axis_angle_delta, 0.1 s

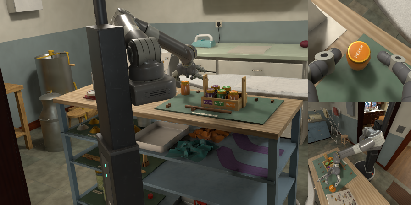R 511 517 120, 28 69 -67, 93 -37 1, 61, tips 0 -43 176, 30 124 157, 0 41 178, -30 125 156. Base. Camera -437 -1302 645, 35 88 -31, 92 -40 -8

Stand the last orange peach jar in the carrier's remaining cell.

position: 0.4 1.0 -1.8; rotation: 0.20 -0.52 -0.83 0.2; gripper: 6.1; thumb: 0.0 0.0 0.0; index: 0.0 0.0 0.0; middle: 0.0 0.0 0.0; ring: 0.0 0.0 0.0
base: 0.0 0.0 0.0
